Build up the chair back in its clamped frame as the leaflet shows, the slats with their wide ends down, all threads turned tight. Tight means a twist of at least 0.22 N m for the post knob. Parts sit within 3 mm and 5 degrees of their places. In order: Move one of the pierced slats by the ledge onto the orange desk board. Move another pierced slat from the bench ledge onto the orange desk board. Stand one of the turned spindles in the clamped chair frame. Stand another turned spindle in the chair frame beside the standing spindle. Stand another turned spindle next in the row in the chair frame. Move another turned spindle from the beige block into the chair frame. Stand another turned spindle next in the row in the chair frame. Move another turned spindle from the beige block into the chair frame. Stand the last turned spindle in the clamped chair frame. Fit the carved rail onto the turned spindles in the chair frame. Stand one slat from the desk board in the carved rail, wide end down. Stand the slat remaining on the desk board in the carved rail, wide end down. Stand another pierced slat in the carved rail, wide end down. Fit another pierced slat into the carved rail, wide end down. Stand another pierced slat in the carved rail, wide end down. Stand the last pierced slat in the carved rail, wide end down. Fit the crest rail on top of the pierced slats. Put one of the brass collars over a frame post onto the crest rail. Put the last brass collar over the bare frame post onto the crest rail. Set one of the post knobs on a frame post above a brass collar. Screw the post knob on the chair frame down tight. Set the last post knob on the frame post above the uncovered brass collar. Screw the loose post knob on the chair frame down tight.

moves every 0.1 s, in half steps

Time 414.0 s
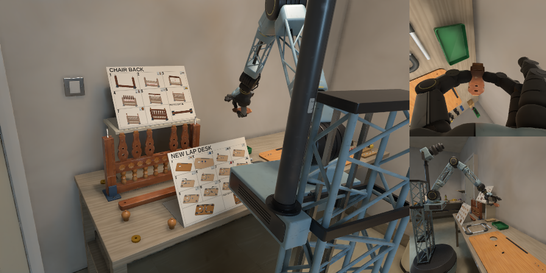C520 R547604644491577564464438570020t500476657i530594676m500519659r470595676e565473517

R441430446506518524500
R440434444506520525500
R437440439505522527500
R434446436504522529500
R434454431505522532500
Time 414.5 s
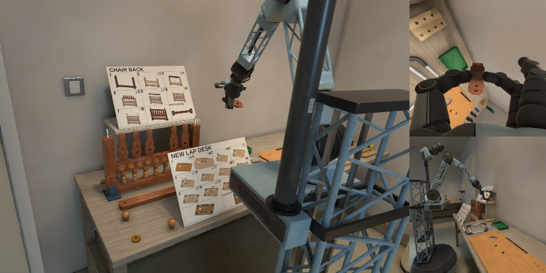C520 R530587627485569570496428570020t500476657i530595676m500519659r470595676e567462498

R434462429505522534500
R433470427504524536500
R428478423502524537500
R429488421501522539500
R431494420501522543500
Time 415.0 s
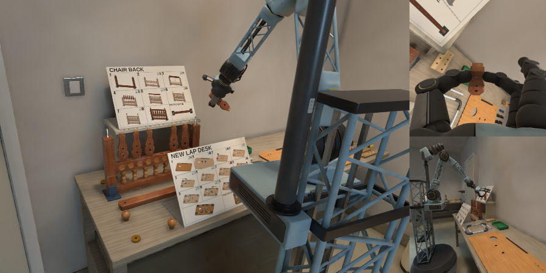C520 R511581606478561577537432564020t500476657i530595676m500519659r470595676e575457487

R431502420501522543500
R429504419499522542500
R429508419497520544500e495502502
R431508420496520545500
R433508420496520545500
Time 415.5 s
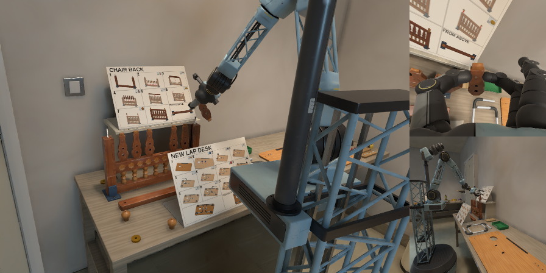C520 R492582584471551581573457553020t500476657i530595676m500519659r470595676e573457486

R429508419497518544500
R429512421497514544500
R430516423497512544500
R426520428497510544500
R423528431498506542500
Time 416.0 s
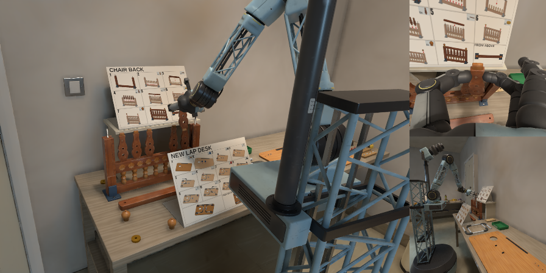C520 R472586563463540584590493543020t500476657i530595676m500519659r470595676e564461494

R424542447498500533500
R428554463502492524500
R438564488507484511500
R452568508510480502500e454570585
R464562517510480497500e465564572
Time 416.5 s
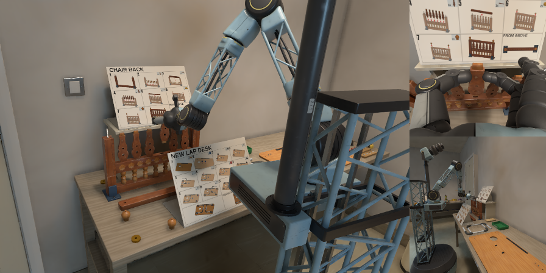C520 R455601557449531581585503552020t500476657i530595676m500519659r470595676e548478515

R475554516510484497500
R486544508505490498500
R496536505
R501520503t500514493i500499501m500478488r500499501
Rt500510495i500497502m500483491r500497502
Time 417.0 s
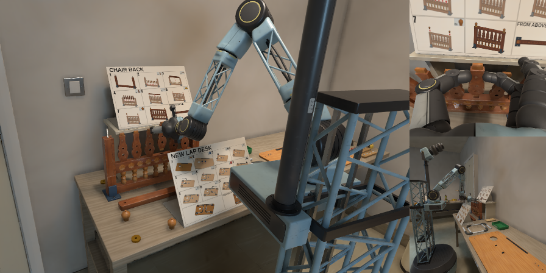C520 R452611559445529578582500558020t500476657i530594676m500519659r470595676e542488525

Rt500507497i500495502m500488495r500495502
R502500501t500506497i500498501m500489495r500497501
Rr500500499
Ri500503499r500503499
R500502500500498500500
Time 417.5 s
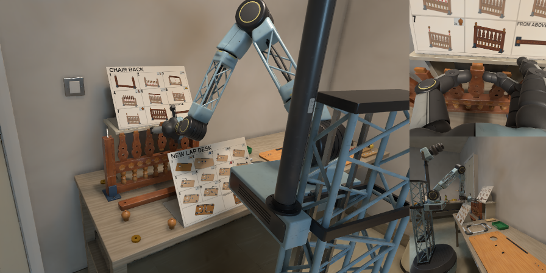C520 R452611559445529578582500558021t500475657i530593677m500520660r470593677e542488525

R502506501
R503508503499498502500
R501510503497496501500
R501510503
R501510503499496502500
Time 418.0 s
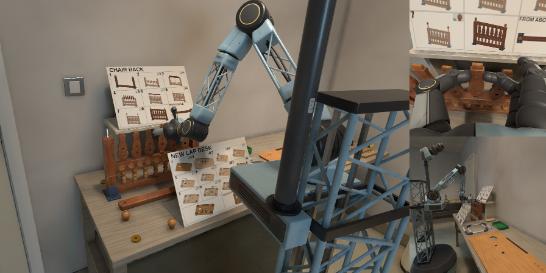C520 R452614560443530576580501560021t500475657i530594677m500520660r470594677e542490527

R499510502
R499508504
R499506504
R499508504
R499510504498500499500
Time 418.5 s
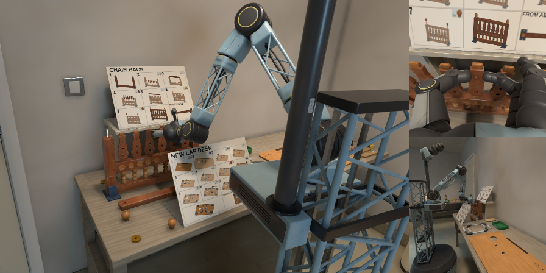C520 R451616560442529576579502561021t500475657i530594677m500520660r470594677e542492529

R499510504
R499508502
R499508502
R499508502
R500510500
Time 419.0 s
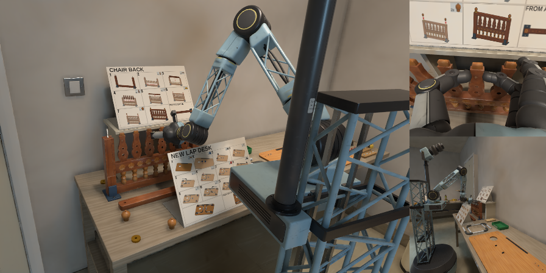C520 R451618561442530575579502561021t500475657i530594677m500519659r470594677e541494531

R501512498t500508496m500488494r500501499
R500498500t500510496i500501499m500486493
R499494502m500485493
Rt500512495m500484493
hold
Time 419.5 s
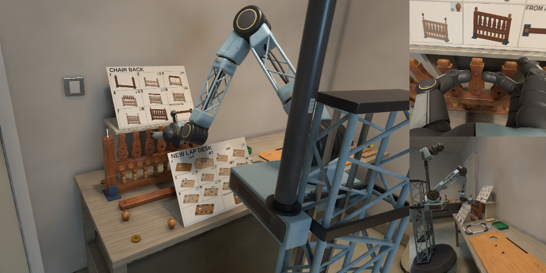C520 R451618561442530575579502561019t500476658i530594676m500518660r470595676e541494531

Rt500512494m500483492
hold
Rt500510495i500498501m500486493r500498501
R503500497t500508496i500499501m500488494
R504500495r500499501
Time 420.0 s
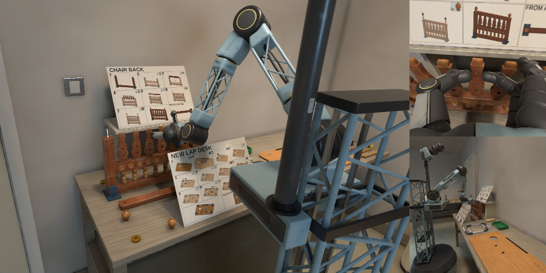C520 R451618561442530575579502561019t500476658i530594677m500518660r470594677e541494531

R504500495
R504502495
R503504497
R501506498
R500506500
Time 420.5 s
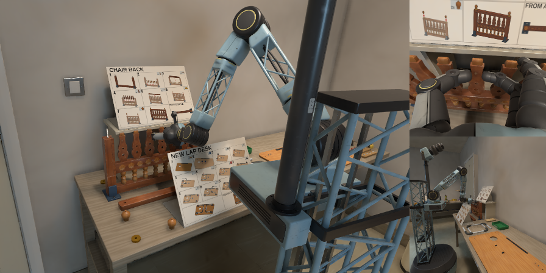C520 R452619560442530575579502561019t500476658i530594677m500518660r470594677e540495531

R500504500
R500500500t500511494i500501499m500484492r500501499
hold
Rt500512494
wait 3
Rt500502509i500496502m500507500r500496502
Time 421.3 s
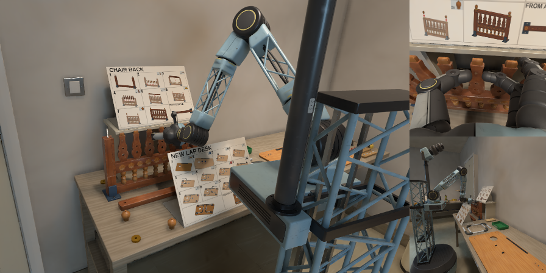C520 R452619560442530575579502561018t500477659i530594676m500519660r470595676e540495531

Rt500507508m500513505
R502500501t500507508
Rt500501505
Rt500496502m500504504r500498501
Rt500494500r500497501
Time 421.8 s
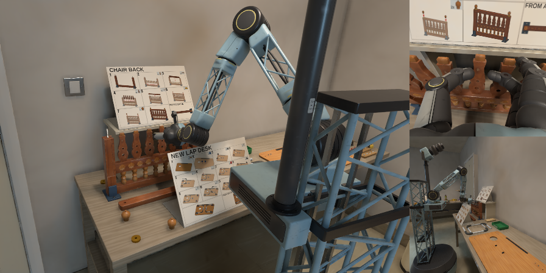C520 R452619560442530575579502561028t500480668i530591678m500532666r470591678e540494531

Rm500501503
Rt500498499m500500503r500496501
Rt500499499m500500503
Rm500501503
Rt500499501m500504503
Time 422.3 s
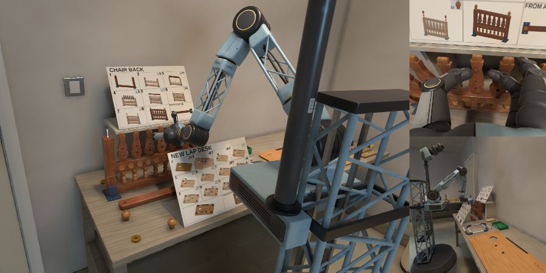C520 R452619560442530575579502561031t500476667i530591678m500531670r470590678e540494531

Rt500498502m500506502r500499502
Rt500496504m500506502r500498502
Rt500495504m500506500
Rt500494505m500503499
Rt500493504m500500497r500497500
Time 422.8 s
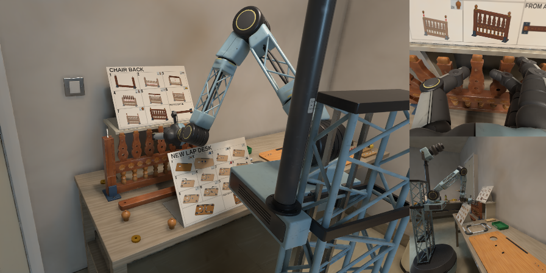C520 R452619560442530575579502561044t500469674i530591678m500536671r470591679e540494531

Rm500498497r500501499
Rm500495497r500504497
Rm500495499r500503497
Rm500498502r500500499
Rm500496503r500498501
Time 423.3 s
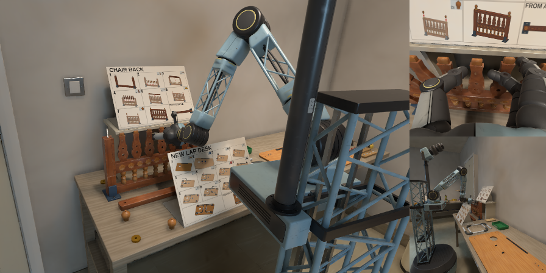C520 R452619560442530575579502561043t500466675i530591678m500532669r470592676e540494531

Rm500494502
Rm500494502
Rm500497502r500499501
Rm500500503
Rm500502503
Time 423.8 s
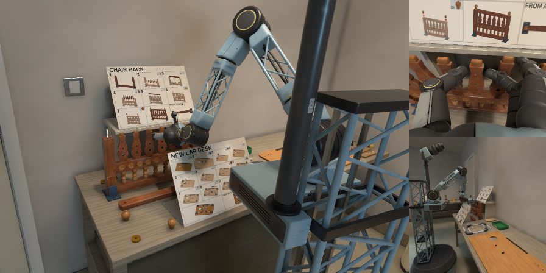C520 R452619560442530575579502561038t500465676i530591678m500527673r470591678e540494531

R506498489m500503503
R515496476m500504502
R521494471
R520494473
R513496481m500500501
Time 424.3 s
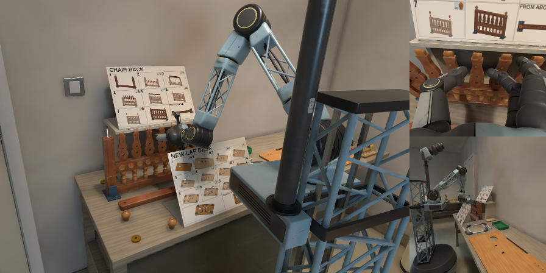C520 R456618554442530575579502561042t500465676i530591678m500531676r470591678e540493529

Rm500500502
R501498498
hold
hold
R500500500
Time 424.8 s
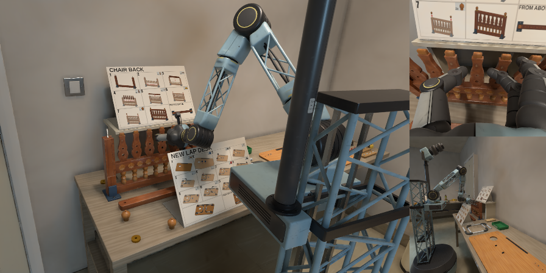C520 R457618553442530575579502561042t500465676i530591678m500531678r470591678e540492529

hold
hold
hold
hold
R500498500
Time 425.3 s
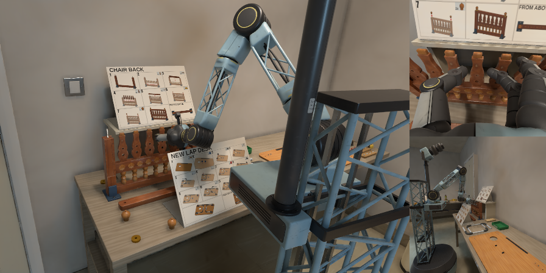C520 R456618553442530575579502561042t500465676i530591678m500531678r470591678e540492529

R500486500
R500472500
R501466498
R501466498
R502470501
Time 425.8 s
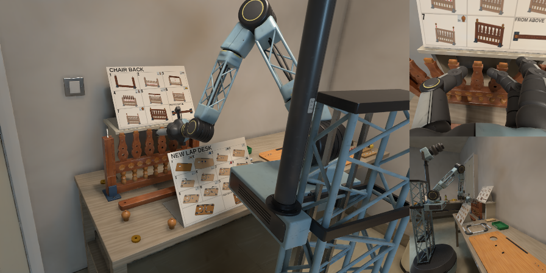C520 R456610553442530575579502561042t500465676i530591678m500531678r470591678e544486525

R502476501
R500486500
hold
R500500500
hold
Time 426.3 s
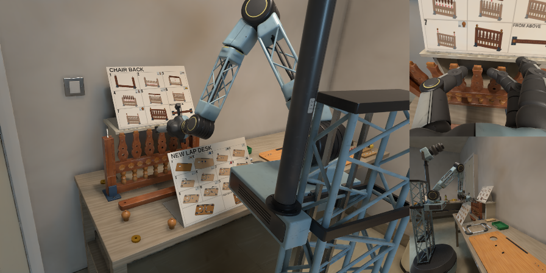C520 R456608553442530575579502561042t500465676i530591678m500531678r470591678e546483522

hold
Rt500497501m500502501
Rt500485505m500513503
Rt500462506m500535505
Rt500451501m500548502
Rt500456496m500540498
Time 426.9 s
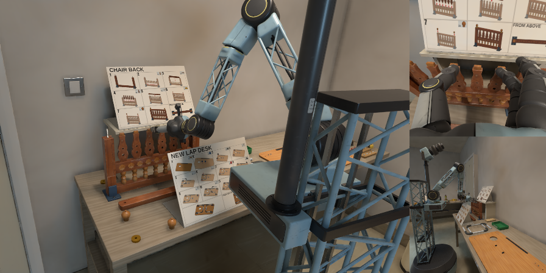C520 R456608553442530575579502561102t500436682i530591678m500562683r470591678e546483522

Rt500472494m500524496
Rm500515496
hold
Rt500496498
R499496496500496494500t500501499i500496500m500497499r500496500
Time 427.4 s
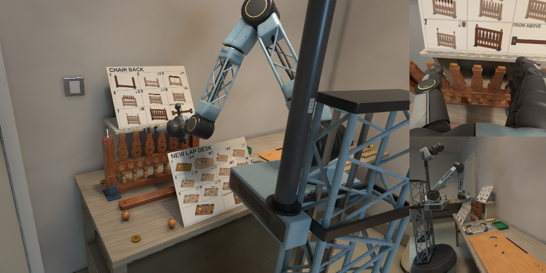C520 R456608553442530575579502561152t500409676i530591678m500590678r470591678e546483522

R497492486497492486500t500505499i500492500m500492499r500493500
R492486476494486476500t500509500i500490500m500489500r500490500
R488484470492478469500t500510500i500490500m500490500r500490500
R484482467491472467500t500510500i500490500m500490500r500490500
R483482466490466464500t500508500i500489500m500489500r500489500
